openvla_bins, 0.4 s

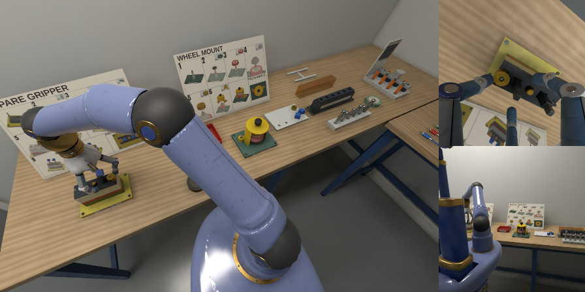R -386 99 627, 1 59 80, -91 34 -24, 71, tips 0 -41 146, 39 23 147, -39 22 147. Base. Head -14 54. Camera 666, 0 -59 -81

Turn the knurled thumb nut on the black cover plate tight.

127 140 119 128 128 128 132 128 125 129 128 128 128 128 128 128 128 128 128 128 128
